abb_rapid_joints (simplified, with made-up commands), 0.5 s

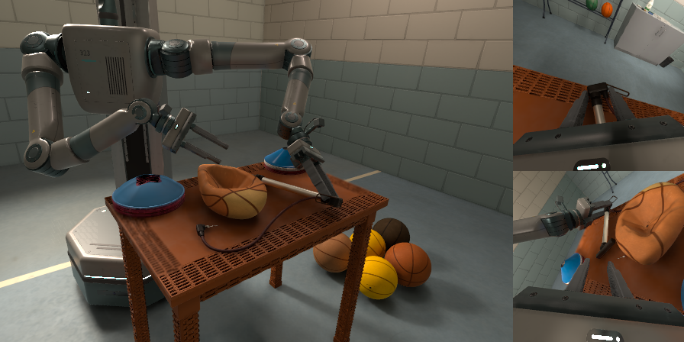R joints 42 -15 -74 104 -141 60 62, 315 432 722, -5 88 -47, 56 -37 -74, 42. L joints 62 104 -99 114 2 -35 -43, 461 749 664, 70 42 -57, 70 -56 44, 50. Torso joints 470. Camera 1219 564 1021, -93 -2 -36, -4 100 4
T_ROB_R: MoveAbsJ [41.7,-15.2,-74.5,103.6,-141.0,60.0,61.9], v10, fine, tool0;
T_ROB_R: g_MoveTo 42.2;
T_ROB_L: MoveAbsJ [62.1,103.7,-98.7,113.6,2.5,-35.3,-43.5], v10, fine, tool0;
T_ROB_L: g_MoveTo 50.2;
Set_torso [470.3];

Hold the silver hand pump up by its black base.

T_ROB_R: MoveAbsJ [41.4,-15.0,-74.7,103.2,-141.1,59.4,61.5], v10, fine, tool0;
T_ROB_R: g_MoveTo 41.7;
T_ROB_L: MoveAbsJ [76.6,109.6,-115.6,119.1,-20.1,-32.0,-18.3], v150, fine, tool0;
T_ROB_L: g_MoveTo 40.2;
